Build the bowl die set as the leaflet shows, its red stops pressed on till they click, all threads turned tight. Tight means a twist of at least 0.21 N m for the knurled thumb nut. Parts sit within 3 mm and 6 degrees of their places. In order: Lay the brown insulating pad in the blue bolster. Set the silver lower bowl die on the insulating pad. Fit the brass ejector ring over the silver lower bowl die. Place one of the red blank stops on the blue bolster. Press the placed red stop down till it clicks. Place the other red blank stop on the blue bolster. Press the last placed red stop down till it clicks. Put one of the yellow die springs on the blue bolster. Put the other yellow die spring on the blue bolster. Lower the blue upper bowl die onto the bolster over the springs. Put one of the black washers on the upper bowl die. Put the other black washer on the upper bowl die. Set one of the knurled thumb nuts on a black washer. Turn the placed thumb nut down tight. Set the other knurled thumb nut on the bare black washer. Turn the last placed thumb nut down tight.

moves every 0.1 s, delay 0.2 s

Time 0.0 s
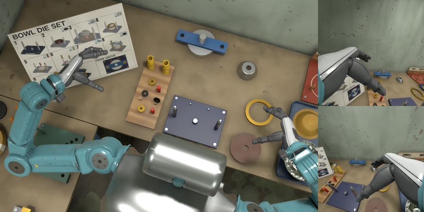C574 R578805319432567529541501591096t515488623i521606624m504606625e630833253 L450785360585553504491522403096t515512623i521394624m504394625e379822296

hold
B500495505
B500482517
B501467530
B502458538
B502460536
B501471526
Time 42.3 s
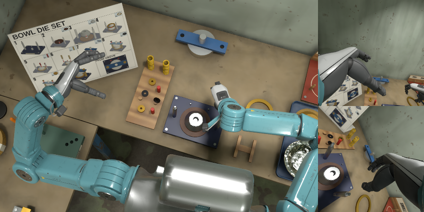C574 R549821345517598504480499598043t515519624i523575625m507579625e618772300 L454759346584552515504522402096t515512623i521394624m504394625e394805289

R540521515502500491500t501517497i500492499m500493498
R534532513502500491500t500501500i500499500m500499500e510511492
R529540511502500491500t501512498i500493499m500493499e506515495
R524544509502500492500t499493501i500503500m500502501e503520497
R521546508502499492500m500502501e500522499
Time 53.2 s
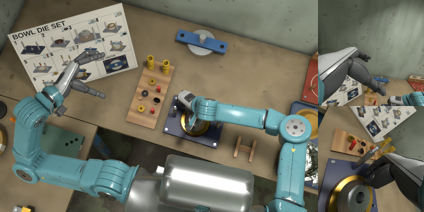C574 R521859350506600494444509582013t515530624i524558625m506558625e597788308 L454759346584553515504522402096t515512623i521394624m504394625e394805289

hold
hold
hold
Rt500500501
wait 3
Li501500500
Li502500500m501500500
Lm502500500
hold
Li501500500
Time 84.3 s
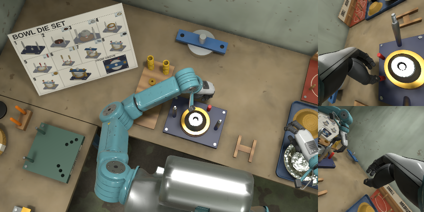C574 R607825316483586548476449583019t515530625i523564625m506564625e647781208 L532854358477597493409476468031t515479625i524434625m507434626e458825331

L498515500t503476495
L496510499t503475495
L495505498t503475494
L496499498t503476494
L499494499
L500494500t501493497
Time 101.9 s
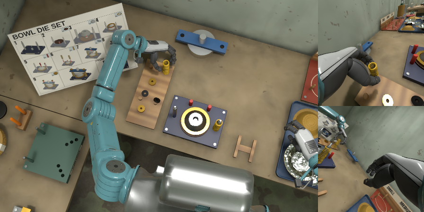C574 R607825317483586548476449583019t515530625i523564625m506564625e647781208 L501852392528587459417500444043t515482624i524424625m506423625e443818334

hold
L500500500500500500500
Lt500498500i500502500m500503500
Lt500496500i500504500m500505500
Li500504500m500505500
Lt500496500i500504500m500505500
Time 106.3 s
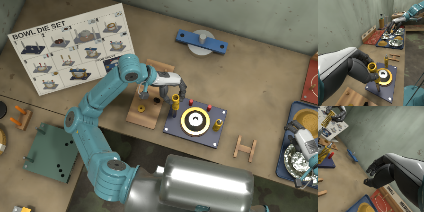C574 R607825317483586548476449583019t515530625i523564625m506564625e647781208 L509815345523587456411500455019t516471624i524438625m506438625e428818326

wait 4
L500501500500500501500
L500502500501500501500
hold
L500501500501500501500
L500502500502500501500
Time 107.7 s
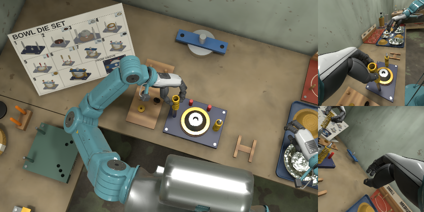C574 R607825317483586548476449583019t515530625i523564625m506564625e647781208 L509816345521588458411500455019t515472624i524438625m506438625e428818326

L500503500
L500504500501500500500
L500505500
L500505500
L500506500
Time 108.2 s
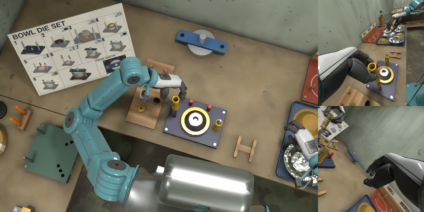C574 R607825317483586548476449583019t515530625i523564625m506564625e647781208 L509818345520589460411500455019t515472624i524438625m506438625e428818326

L500506500
L500506500
L500505500
L500505500
L500505500
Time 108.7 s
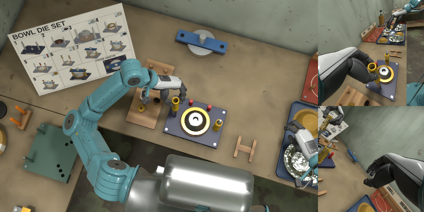C574 R607825317483586548476449583019t515530625i523564625m506564625e647781208 L509821345520589460411500455019t515472624i524438625m506438625e427820324

hold
L500501500
hold
hold
L500510500
L500521500
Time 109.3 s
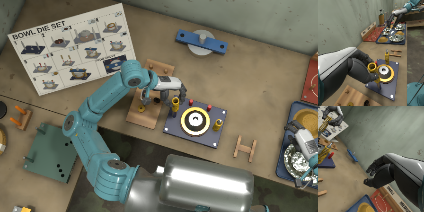C574 R607825317483586548476449583019t515530625i523564625m506564625e647781208 L509823345520589460411500455019t515472624i524438625m506438625e427821323

L500531500
L500537500501500500500
L500539500
L500537500
L500530500
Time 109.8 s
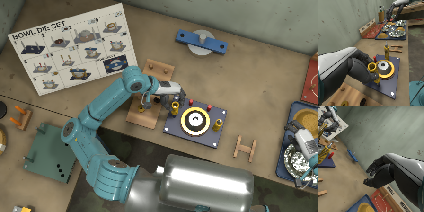C574 R607825317483586548476449583019t515530625i523564625m506564625e647781208 L509837345520590460411500455019t515472624i524438625m506438625e425825317

L500521500
L500510500
hold
L500500500
hold
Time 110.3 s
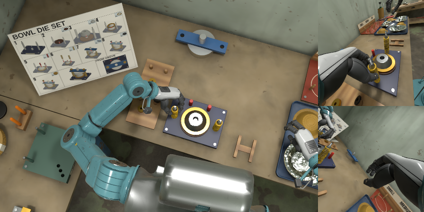C574 R607825317483586548476449583019t515530625i523564625m506564625e647781208 L509849345520590461411500455019t515472624i524438625m506438625e424829312

Lt500489497i500505498m500507497
Lt500496499i500502499m500502499
Lt500501500i500499500m500499500
Lt500501500i499498500
Lt500502500i499498500m500498500
Lt500502500i500497500m500498500
Lt500505500i500493500m500493500
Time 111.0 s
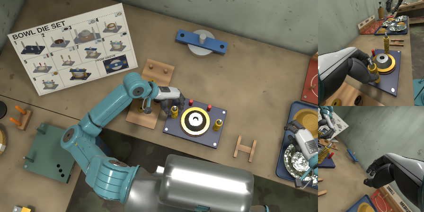C574 R607825317483586548476449583019t515530625i523564625m506564625e647781208 L509849345520590461411500455022t515474624i524437625m506436625e424829312

Lt500507500i500491500m500491500
Lt500505500
Li500496500
hold
hold
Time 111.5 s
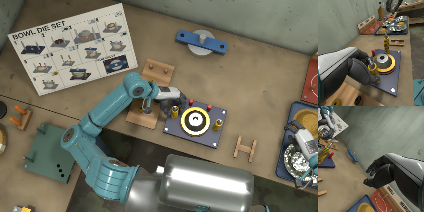C574 R607825317483586548476449583019t515530625i523564625m506564625e647781208 L509849345520590461411500455037t515480624i524428625m506428625e424829312

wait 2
L500493500
L500486500
L500479500
L500475500
L500475500
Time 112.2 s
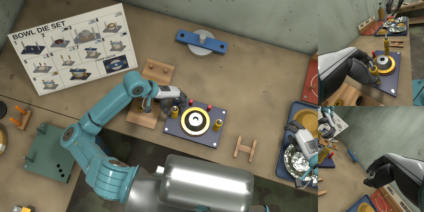C574 R607825317483586548476449583019t515530625i523564625m506564625e647781208 L509845345520590461411500455039t515480624i524426625m506426625e424828313

L500480500
L500488500
hold
hold
hold
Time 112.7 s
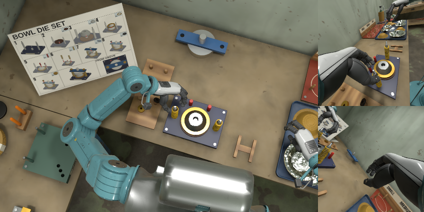C574 R607825317483586548476449583019t515530625i523564625m506564625e647781208 L509835345520590461411500455039t515480624i524426625m506426625e424825317

Lt500501500i500498500
Lt500507501i500490502m500495501
Lt500519501i499481502m499484502
Lt500527499i498474499m498474501
Lt500525498i498477497m498473499
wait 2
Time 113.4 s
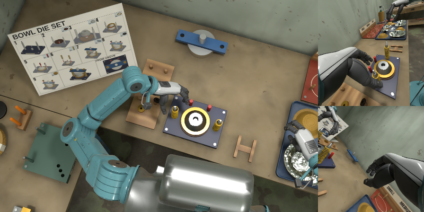C574 R607825317483586548476449583019t515530625i523564625m506564625e647781208 L509835345520590461411500455080t515501625i522404626m505407627e424825317

hold
Lm500499500
L500500507501500500500t500491501i499506501m500506500
L499501520502498500500t500485501i499511501m500511500
L499502533505493500500t500485501i500512501m500512500
L499503542509488500500t500490500i500512500m500512500
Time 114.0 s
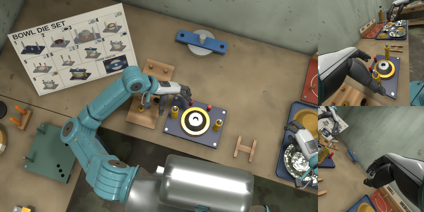C574 R607825317483586548476449583019t515530625i523564625m506564625e647781208 L509835346520590461411500455096t515510624i521395625m504395625e425824318

L499503547512483499500i500505500m500505500
L499503550514481499500i500505500m500505500
L503503551514480499500t500496500i500501500m500501500
L509503551514480500500t500491500i500505500m500502500
L516504549515480500500t500499500i500501500e527512505
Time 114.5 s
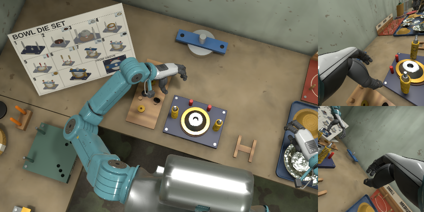C574 R607825317483586548476449583019t515530625i523564625m506564625e647781208 L509837369528594482424510436069t515494624i521410625m504410625e427824320

L522504546515480499500t500502500i500501500m500502500
L529504543515480499500
L534503540515480499500
L536503537515481499500
L535504534513483500500
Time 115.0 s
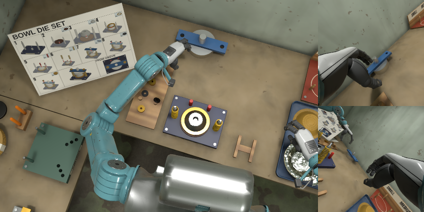C574 R607825317483586548476450583019t515530625i523564625m506564625e647781208 L518839395529594516450529418065t515492624i521413625m504412625e443829323

L530503529510487500500
L524502522506492500500
L516501514e516493507
L507500507502499500500e504494506
L501500502
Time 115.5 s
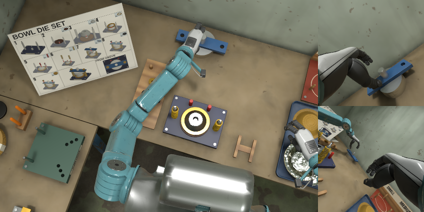C574 R607826317483586548476450583019t515530625i523564625m506564625e647781208 L534841413522589540473545415065t515493624i521413625m504412625e466831325

hold
hold
hold
hold
hold
L503509505492500503500e503487513
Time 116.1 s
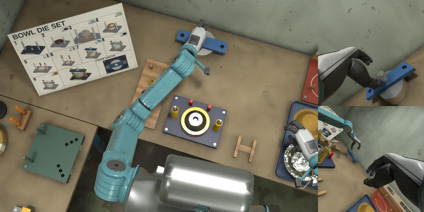C574 R607825317483586548476449583019t515530625i523564625m506564625e647781208 L536841415521588542473547416065t515493624i521413625m504412625e467830326

L505519511485500507500e511475522
L506522515480499510500e524466524
L507523514477500511500e535460522
L507521510481500509500
L505521508486500507500
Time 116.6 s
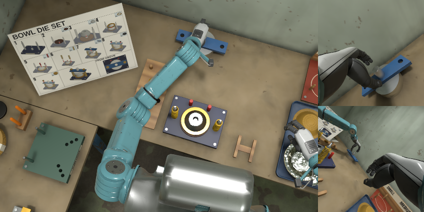C574 R607825317483586548476450583019t515530625i523564625m506564625e647781208 L538849419511597521470523407065t515493624i521413625m504412625e472821333

L503521507490500506500
L501519504494500504500
L500517501
L499511500
hold
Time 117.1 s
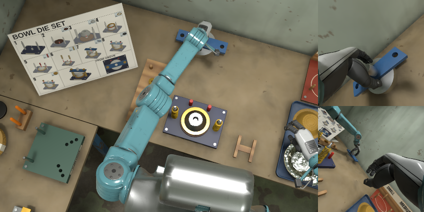C574 R607825317483586548476449583019t515530625i523564625m506564625e647781208 L540859421500600500468500405065t515493624i521413625m504412625e490802339

hold
hold
Lt500495500i500505500m500505500
hold
Li500505500m500505500
Lt500496500i500505500m500505500
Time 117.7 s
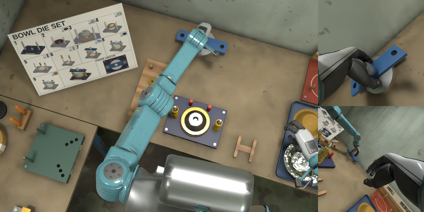C574 R607825317483586548476449583019t515530625i523564625m506564625e647781208 L539861421500600500468500405061t515491624i521415625m504415625e492801338

Lt500496500i500505500m500505500
Lt500496500i500505500m500505500
Lt500496500i500505500m500505500
Lt500496500i500505500m500505500
Lt500496500i501500500m499500500
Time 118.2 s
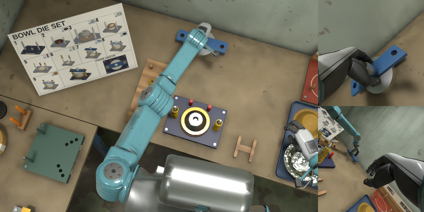C574 R607825317483586548476449583019t515530625i523564625m506564625e647781208 L539861421500600500468500405048t515485624i521422625m504422625e492801338

Lt500495499i500504499m500502499
Lt502476495i499516497m500509498
L500501500t504461486i499528492m501516495
Lt505455482i499532490m500518494
Lt505455482
Lt505454481i499533489m500519494
hold
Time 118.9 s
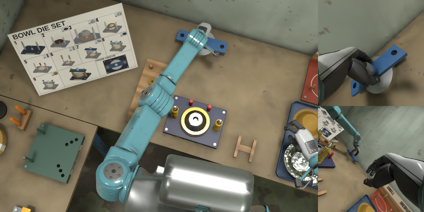C574 R607825317483586548476449583019t515530625i523564625m506564625e647781208 L539861421500600500468500405041t515481624i521425625m504424625e492801338

hold
L499494499
L498488497e484510503
L496482492e474518503
L493479485
L490483481
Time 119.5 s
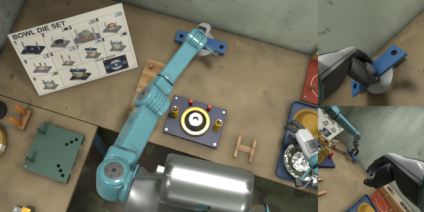C574 R607826317483586548476450583019t515530625i523564625m506564625e647781208 L538860420500600499469499405041t515481624i521425625m504425625e489803339

L490483482
L494487489
L499492496
hold
hold
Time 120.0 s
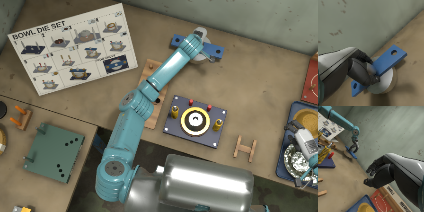C574 R607825317483586548476450583019t515530625i523564625m506564625e647781208 L534854413500600500469500405041t515481624i521425625m504425625e475814338

hold
R500495499e501492501 L500491500e502495499
R500488499e501482502 L500483500e505488496
R499481498e501475502 L500475499e507481494
R500476498e501472501 L500471499e507477494
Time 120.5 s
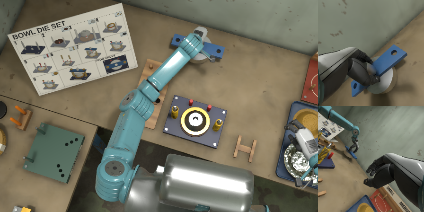C574 R607824317483586548476450583019t515530625i523564625m506564625e647780208 L534852413500600500468500405041t515481624i521425625m504425625e476813338

R500475498e500474500 L500471499e507476495
R500477499e500477500 L500474500e505476495
R500480500e500479501 L501478499e505477495
R500482499e500479501 L500479499e504477496
R501481499e500479500 L500478500e504476496
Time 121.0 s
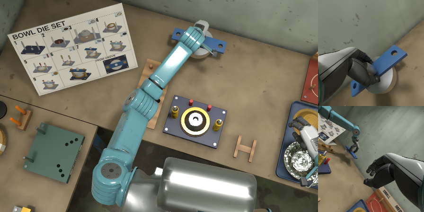C574 R607812317483586548476450583019t515530625i523564625m506564625e647766209 L534840413500600500469500405041t515481624i521425625m504425625e479802335

R500481499e500480500 L500477500e504476496
R500481500e500481501 L500478500e505476496
R500482500e500480501 L500479500e504476496
R500482499e500480501 L501478499e505476496
R500482499e500480501 L501479499e505476496
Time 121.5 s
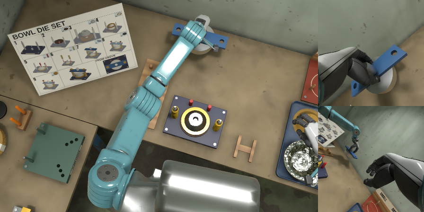C574 R607802317483586548476449583019t515530625i523564625m506564625e647755209 L534830413500600500469500405041t515481624i521425625m504425625e482790332

R501486500e500482502 L500484499e506476496
Re501489503 Le505485497
hold
R500501499
hold
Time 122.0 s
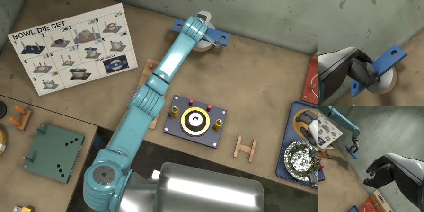C574 R607796317483586548476450583019t515530625i523564625m506564625e648746210 L534824412500600500468500405041t515481624i521425625m504425625e485778330

hold
L499495493
L499495486
L499495478
L499493472t504453480i499532489m501518494
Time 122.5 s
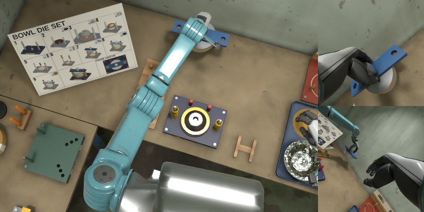C574 R607796317483586548476450583019t515530625i523564625m506564625e648746210 L534824411500600500468500405041t515481624i521425625m504425625e484780330

L498493465e480526488
L498491460e474522491
L498491457e471516493
L498492456e472512494
L498494456e478512491
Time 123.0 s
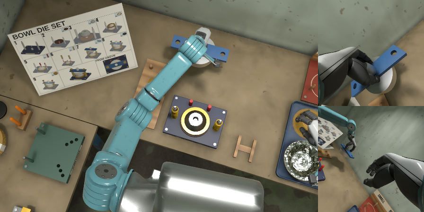C574 R607796317483586548476450583019t515530625i523564625m506564625e647746210 L533822394500600500469500405041t515481624i519425625m504425625e475793324

L499494456e485514488
L499492456e490514486
L498493456e491513486
L497492456e493512486
L498493456e495512486
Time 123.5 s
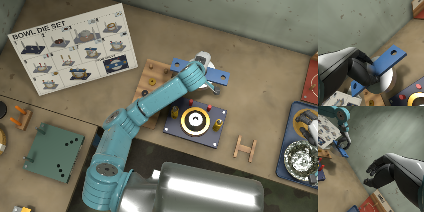C574 R607796317483586548476449583019t515530625i523564625m506564625e648746210 L532821370500600500469501405041t515481624i519425625m504425625e464801318

L498493457e496511486
L498494457e498510486
L498495460e499510487
L499497465e499509488
L500500474e499507490
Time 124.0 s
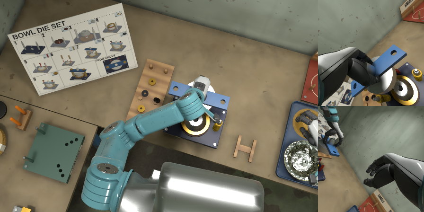C574 R607796317483586548476449583019t515530625i523564625m506564625e648746210 L530819347500600500469501405041t515481624i519425625m504425625e461807310

L500503482e499506492
L500502491e499504496
L500499497e499501499
Le499499501
hold
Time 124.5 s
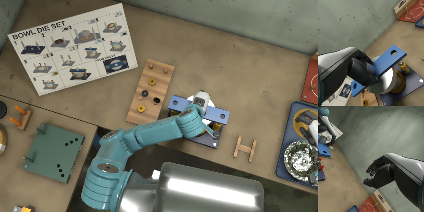C574 R607796317483586548476449583019t515530625i523564625m506564625e648746210 L530821337500600500469500405041t515481624i519425625m504425625e460811304

hold
hold
Lt503453480
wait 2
L501503500
L501510500
